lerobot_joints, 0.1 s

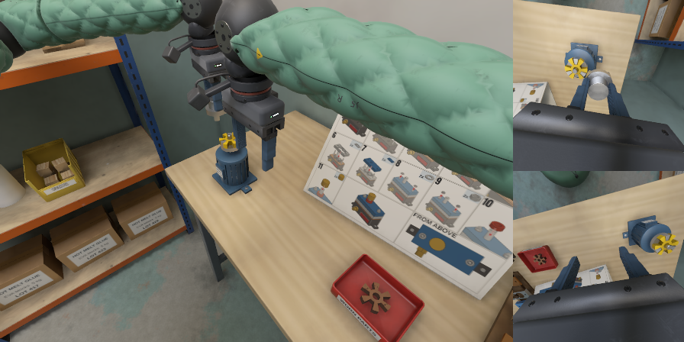R joints 95 5 -85 106 -84 93 -85, 556 248 227, 1 0 -100, -12 99 0, 73. L joints 118 82 -108 125 98 -96 41, 574 473 230, 0 0 -100, 2 100 0, 33. Torso joints 619. Camera 378 -70 520, 36 63 -68, 86 -52 -2
{"right_j1.pos": 95.4, "right_j2.pos": 5.1, "right_j3.pos": -84.8, "right_j4.pos": 106.4, "right_j5.pos": -84.2, "right_j6.pos": 93.5, "right_j7.pos": -85.4, "right_grip.pos": 66, "left_j1.pos": 117.6, "left_j2.pos": 82.0, "left_j3.pos": -107.8, "left_j4.pos": 124.6, "left_j5.pos": 97.9, "left_j6.pos": -95.6, "left_j7.pos": 41.4, "left_grip.pos": 30, "t1.pos": 619.3}

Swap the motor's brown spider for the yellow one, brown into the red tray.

{"right_j1.pos": 95.3, "right_j2.pos": 8.9, "right_j3.pos": -84.4, "right_j4.pos": 110.4, "right_j5.pos": -83.4, "right_j6.pos": 94.1, "right_j7.pos": -85.1, "right_grip.pos": 66, "left_j1.pos": 115.9, "left_j2.pos": 78.7, "left_j3.pos": -107.3, "left_j4.pos": 126.2, "left_j5.pos": 98.4, "left_j6.pos": -93.4, "left_j7.pos": 46.0, "left_grip.pos": 0, "t1.pos": 619.1}
